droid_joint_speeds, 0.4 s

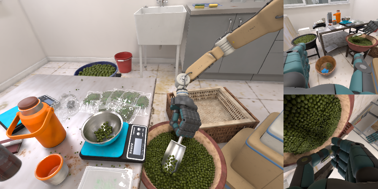R joints -16 44 94 -71 45 52, 415 -356 534, 58 62 -53, -21 74 64, 8, tips 0 -21 179, 43 12 183, 14 13 183, -14 13 183, -43 12 183. L joints 27 44 54 117 -79 -9, 625 355 680, 42 -86 -28, -91 -42 -8, 156, tips 0 97 180, 43 -93 183, 14 -93 183, -14 -93 183, -43 -93 183. Torso joints 304. Camera 788 -114 1096, -43 -66 -61, -81 58 -6

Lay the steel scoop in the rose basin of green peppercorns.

[0.22, -0.08, 0.00, -0.71, 0.25, 0.71, 1.00, 0.000, 0.000, 0.000, 0.000, 0.000, 0.000, 0.000, 0.000, 0.000, 0.000, 0.000, 0.000, 0.000, 0.000, 0.000, 0.00, 0.00, 0.00, 0.00, 0.00, 0.00, 0.00, 0.000, 0.000, 0.000, 0.000, 0.000, 0.000, 0.000, 0.000, 0.000, 0.000, 0.000, 0.000, 0.000, 0.000, 0.000, 0.000]
